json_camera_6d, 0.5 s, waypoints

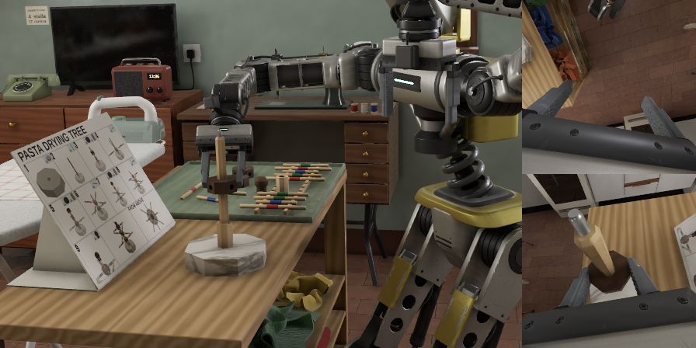R -76 12 1714, -3 83 -56, -100 2 9, 57. L 258 -101 1428, 4 97 24, 74 14 -66, 110. Base. Camera 1391, -4 -97 -24
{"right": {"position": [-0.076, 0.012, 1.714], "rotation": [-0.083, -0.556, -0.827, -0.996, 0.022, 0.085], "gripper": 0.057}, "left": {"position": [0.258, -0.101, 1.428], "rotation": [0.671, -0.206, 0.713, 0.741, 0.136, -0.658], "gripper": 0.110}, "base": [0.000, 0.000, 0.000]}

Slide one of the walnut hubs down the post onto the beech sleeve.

{"right": {"position": [-0.074, 0.075, 1.729], "rotation": [-0.083, -0.556, -0.827, -0.996, 0.021, 0.086], "gripper": 0.047}, "left": {"position": [0.259, -0.101, 1.427], "rotation": [0.671, -0.206, 0.713, 0.741, 0.136, -0.658], "gripper": 0.110}, "base": [0.000, 0.000, 0.001]}
